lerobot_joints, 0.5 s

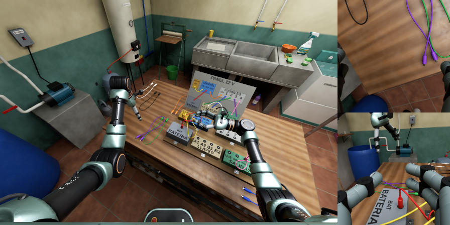R joints 13 20 79 107 -76 4, 559 -160 228, 31 95 -3, 95 -31 0, 32, tips 0 -25 145, 12 24 146, -12 24 147. L joints 38 -4 83 -4 -103 31, 647 203 210, 29 0 -96, -83 -50 -25, 126, tips 0 76 145, 12 -74 147, -12 -73 147. Torso joints 836. Base. Head 0 48. Camera 132 -4 746, 67 0 -74, 0 -100 0
{"right_j1.pos": 13.4, "right_j2.pos": 20.3, "right_j3.pos": 78.9, "right_j4.pos": 106.9, "right_j5.pos": -75.9, "right_j6.pos": 3.5, "right_grip.pos": 25, "right_thumb_x.pos": 0.0, "right_thumb_y.pos": -24.6, "right_thumb_z.pos": 145.1, "right_index_x.pos": 11.5, "right_index_y.pos": 24.1, "right_index_z.pos": 146.4, "right_middle_x.pos": -11.5, "right_middle_y.pos": 24.1, "right_middle_z.pos": 146.6, "left_j1.pos": 37.7, "left_j2.pos": -4.4, "left_j3.pos": 82.8, "left_j4.pos": -4.0, "left_j5.pos": -103.4, "left_j6.pos": 30.5, "left_grip.pos": 100, "left_thumb_x.pos": 0.0, "left_thumb_y.pos": 75.7, "left_thumb_z.pos": 145.4, "left_index_x.pos": 11.5, "left_index_y.pos": -73.9, "left_index_z.pos": 146.6, "left_middle_x.pos": -11.5, "left_middle_y.pos": -73.5, "left_middle_z.pos": 147.1, "t1.pos": 836.0, "forward.pos": 0.0, "left.pos": 0.0, "turn_left.pos": 0.0, "pan.pos": 0.0, "tilt.pos": 47.9}

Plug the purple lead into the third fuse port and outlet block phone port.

{"right_j1.pos": 13.2, "right_j2.pos": 20.5, "right_j3.pos": 79.0, "right_j4.pos": 107.2, "right_j5.pos": -75.9, "right_j6.pos": 3.5, "right_grip.pos": 25, "right_thumb_x.pos": 0.0, "right_thumb_y.pos": -24.6, "right_thumb_z.pos": 145.1, "right_index_x.pos": 11.5, "right_index_y.pos": 24.4, "right_index_z.pos": 146.4, "right_middle_x.pos": -11.5, "right_middle_y.pos": 24.2, "right_middle_z.pos": 146.5, "left_j1.pos": 37.7, "left_j2.pos": -4.7, "left_j3.pos": 82.8, "left_j4.pos": -4.3, "left_j5.pos": -103.5, "left_j6.pos": 30.5, "left_grip.pos": 100, "left_thumb_x.pos": 0.0, "left_thumb_y.pos": 75.6, "left_thumb_z.pos": 145.4, "left_index_x.pos": 11.5, "left_index_y.pos": -73.1, "left_index_z.pos": 146.9, "left_middle_x.pos": -11.5, "left_middle_y.pos": -73.8, "left_middle_z.pos": 146.9, "t1.pos": 836.0, "forward.pos": 0.1, "left.pos": -10.8, "turn_left.pos": 2.0, "pan.pos": 0.0, "tilt.pos": 47.9}
